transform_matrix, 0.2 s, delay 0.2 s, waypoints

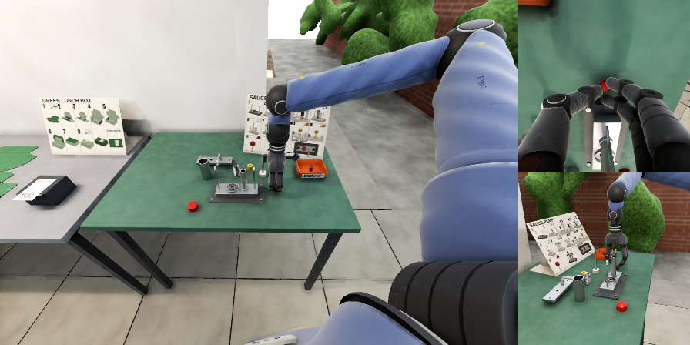R 625 -292 38, -4 2 -100, -93 37 5, 0, tips 0 -13 176, 15 13 179, -15 6 176. Camera 134 -36 608, 69 -26 -67, -36 -93 0
matrix: -0.366 -0.929 -0.044 0.625 -0.930 0.366 0.018 -0.292 0.000 0.047 -0.999 0.038; gripper: 0.000; thumb: 0.000 -0.013 0.176; index: 0.015 0.013 0.179; middle: -0.015 0.006 0.176

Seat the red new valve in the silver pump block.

matrix: -0.373 -0.927 -0.044 0.625 -0.928 0.372 0.031 -0.293 -0.012 0.052 -0.999 0.072; thumb: 0.000 -0.010 0.175; index: 0.015 0.006 0.176; middle: -0.015 0.008 0.177
